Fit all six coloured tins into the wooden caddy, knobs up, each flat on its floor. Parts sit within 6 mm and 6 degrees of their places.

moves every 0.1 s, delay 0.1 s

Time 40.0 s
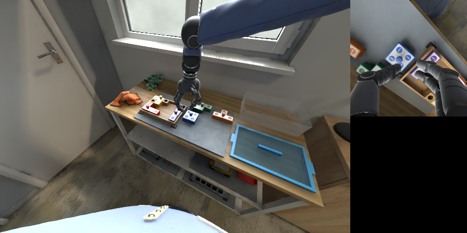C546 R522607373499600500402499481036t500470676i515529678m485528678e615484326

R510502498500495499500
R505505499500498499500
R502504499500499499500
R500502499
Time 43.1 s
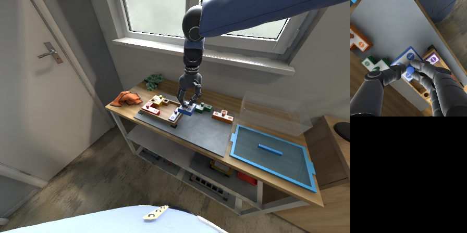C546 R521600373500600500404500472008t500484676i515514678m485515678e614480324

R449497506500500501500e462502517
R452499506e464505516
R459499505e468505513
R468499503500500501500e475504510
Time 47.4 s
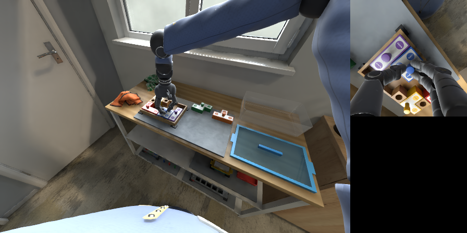C546 R491616377498600500404498473009t500484676i515515678m485516678e589491339

R499494500t500497500i500504500m500504500
R500489499t500492500i500509500m500509500
R507480498500501500500t500490500i500511500m500510500
R516473498500503500500t500491500
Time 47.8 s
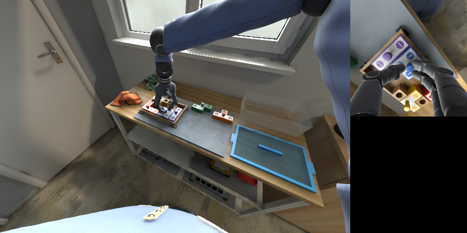C546 R491614377497600500404498473018t500479676i515519678m485520678e589490338

R529475498500505500500
R541482497500507499500e534490484
R551491496499509499500e541494482
R557497495499510499500e547500481
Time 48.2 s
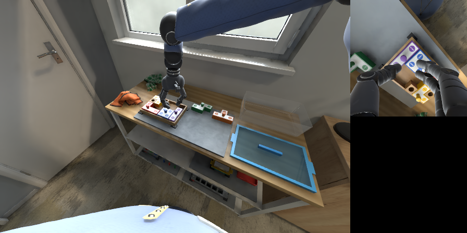C546 R504604376498600501402498480035t500471676i515528678m485528678e601484332

R559499495499510499500e548503480
R560499495499510499500e547503478
R559499495500510499500e545504477
R558498495500510498500e543504475
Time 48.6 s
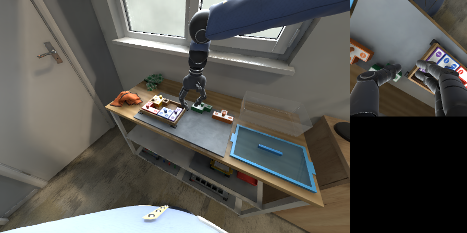C546 R530603374498600500400498496035t500470676i515528678m485528678e623484322

R559499496499510498500e541505474
R558499496499510499500e540506472
R553499496500509499500e535505474
R545499496500508498500e528505478
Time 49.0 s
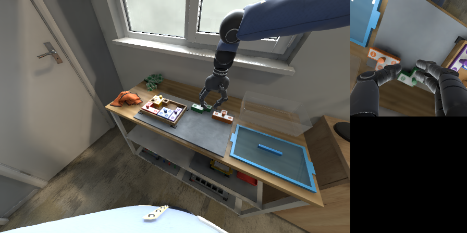C546 R557604372499600500401499511035t500470676i515528678m485528678e642486309

R534504497500506498500e521507485
R525509498500504499500e515510491
R516510498500503499500
R508509498
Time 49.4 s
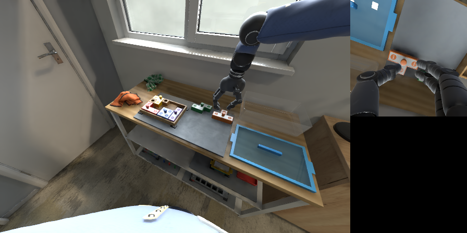C546 R574606371499600500402499521035t500470676i515528678m485528678e652489301

R502506499
R500502500
hold
R499499499
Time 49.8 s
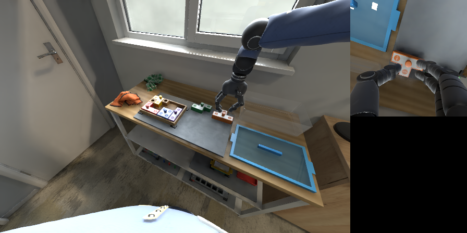C546 R576609370500600500402500522035t500470676i515528678m485528678e654491301

hold
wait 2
R500502499t500505500i500496500m500494499
R501506499500501500500
R501511499i500496500m500494500
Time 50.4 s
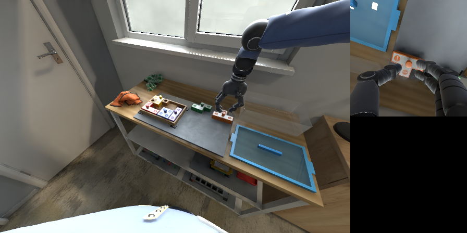C546 R577610370500600500403500522032t500472676i515527678m485526678e654492301

R500513499t500505500i500496500m500496500
R499513499t500504500i500496500m500496500
R499511499t500504500i500496500m500495500
R499507499t500504500i500496500m500495500e500504502
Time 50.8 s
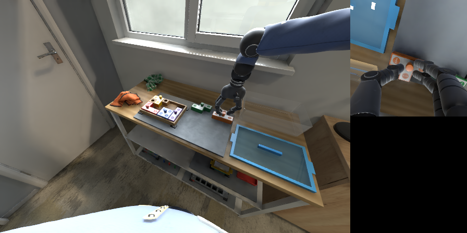C546 R577616370500600500403500523021t500478676i515522678m485520678e655495302

R499504499t500504500i500496500m500496500
Rt500504500i500496500m500495500
Rt500504500i500496500m500495500
Rt500499500i500496500m500501500
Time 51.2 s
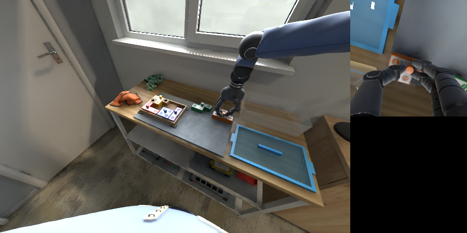C546 R577618370500600500403500523013t500482677i515518678m485516678e654496303

Ri500496501m500501500
Ri500496500
Rt500501500i500500499m500499500
Rt500505498i500498498m500495498
Rt500508498i500496498m500494498
R499498499
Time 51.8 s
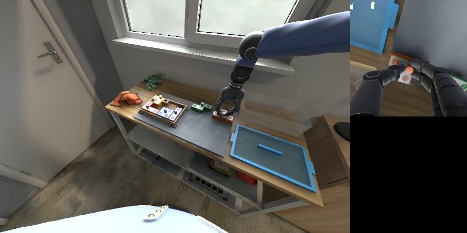C546 R577618370500600500403500523011t500482676i515514677m485516678e655496303

R499494499t500507497i500495498m500494498
R498489500500499500500t500507497i500495498
R494482501500494500500t500508497i500494498m500493498
R489475503500488500500
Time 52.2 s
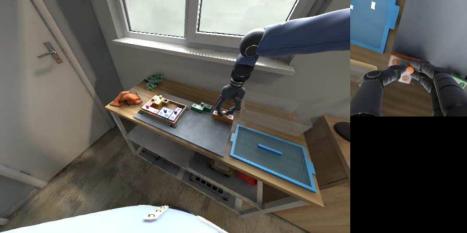C546 R577615370500600500402500521009t500483676i515514677m485515678e654495302

R482471506500479499500t500509497i500493498m500492497e484480504
R475472508500471499500t500510496i500492497m500491496e477478508
R469477510500464499500m500490496e473481512
R466484512499459500500e470484516
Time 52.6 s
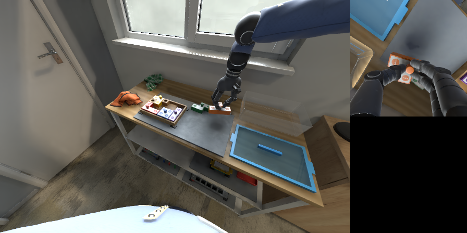C546 R568604373500600500401500484008t500483676i515513677m485515678e648487304

R464491513499457500500m500491497e469487518
R464496512500457500500e469490518
R465499511501457500500e469491516
R465499511501457500500e468491515
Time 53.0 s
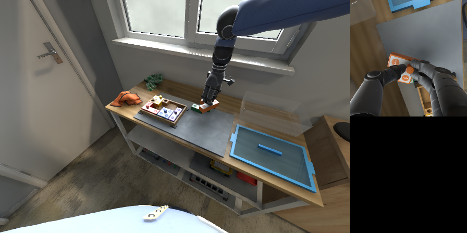C546 R553601379501600499432500427008t500483676i515513677m485514678e633480311

R465499511500457500500e466492516
R464498512500457500500e465492515
R464498512500457500500e465492513
R465498512500457500500e464492512
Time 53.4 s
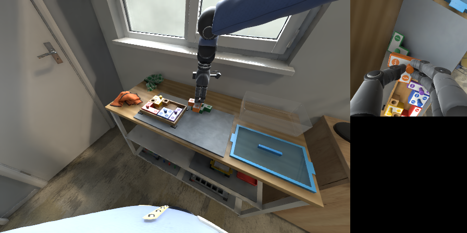C546 R538601385501600499492499400008t500483676i515513677m485514678e617475318

R465499512500457500500e463492511
R465499512500457500500e462493509
R464498512500457501500e462493508
R465498511500458501500e462493506
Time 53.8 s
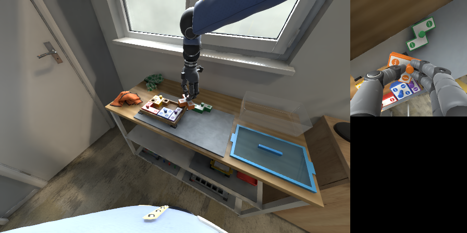C546 R522601391502600499556498417008t500483676i515513677m485514678e600470323

R468499510500462500500
R473500509500467500500
R479504507500474500500
R484509505501481501500
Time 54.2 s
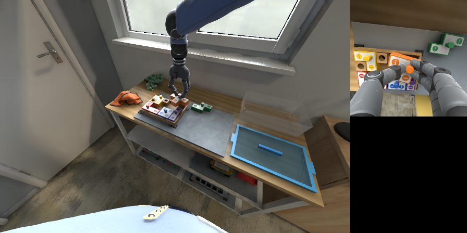C546 R510601395502600499591498459008t500483676i515513677m485514678e583467325

R490511503501488501500
R494509501500493500500
R497506500500497500500
R498503499
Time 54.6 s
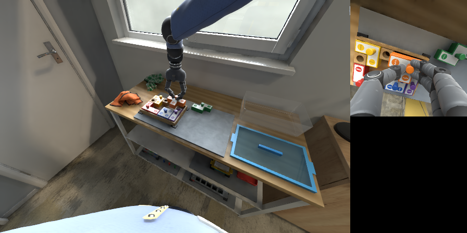C546 R506606397502600499597498475008t500483676i515513677m485514678e577468327

hold
hold
hold
R499500500
R499501500499501500500
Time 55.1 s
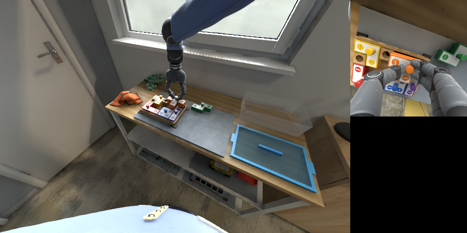C546 R506607397502600500597498475008t500483676i515513677m485514678e577469328

R499503499498502500500
R499504499
R499504499
R498503499t500511496i500493498
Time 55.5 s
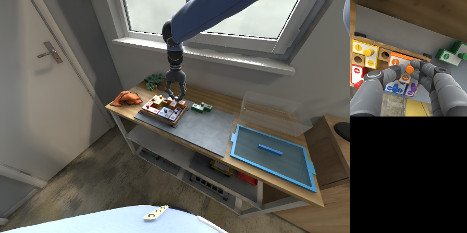C546 R506609397501600498596498473008t500483676i515513677m485514678e577471329

R498503498
R498504498
R499504499
R499504499
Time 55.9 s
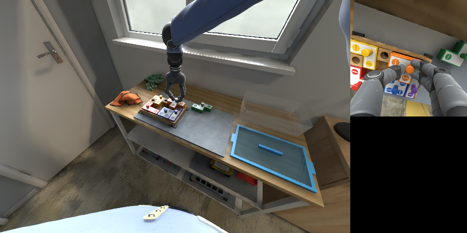C546 R506611396501600498596498473008t500484676i515513678m485515678e577472330

R499504499
R500505500
R500504500
R500504500
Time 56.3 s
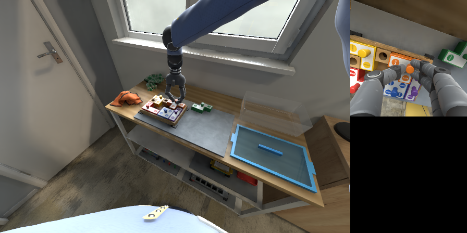C546 R506613396501600498596498473008t500484676i515513678m485515678e577473331

R500504499
R499504499
R499504500
R499504500
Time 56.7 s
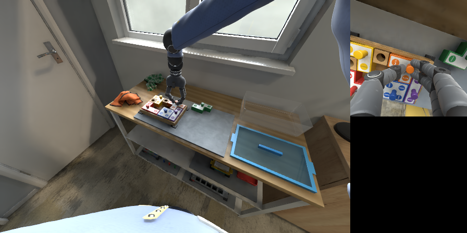C546 R506616396501600498596498473008t500484676i515513678m485515678e577475331

R499499499
hold
hold
hold
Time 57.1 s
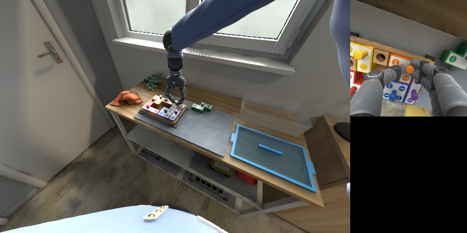C546 R506616397501600498596498473008t500484676i515513678m485515678e577475332

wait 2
R499498500t500507497i500495498m500493497
Rt500502499i500499499m500498499
R499497499t500499500i500501500m500501500
Rt500498500i500502500m500502500
R499495499t500497500i500503500m500503500
